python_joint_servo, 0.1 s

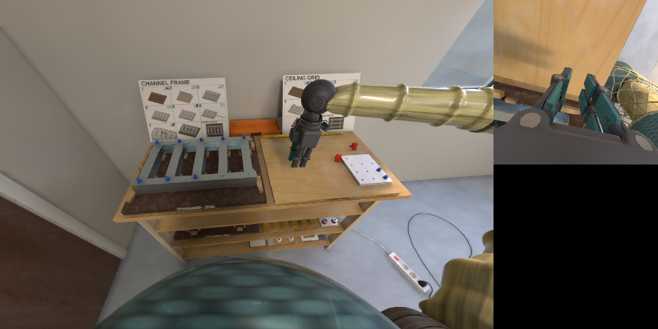R joints 116 55 74 128 106 85 -25, 565 -187 132, 0 2 -100, -100 -9 0, 25. Torso joints 553. Base. Head 0 46. Camera 131 -1 553, 70 0 -72, 0 -100 0
arm.servo_j([2.031, 0.963, 1.298, 2.229, 1.846, 1.488, -0.438])
arm.gripper.move(0.025)
torso.move(0.553)
base.move(0.000, 0.000, 0.000)
head.move(0.000, 0.800)

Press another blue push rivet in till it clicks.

arm.servo_j([2.043, 1.083, 1.277, 2.211, 1.822, 1.539, -0.566])
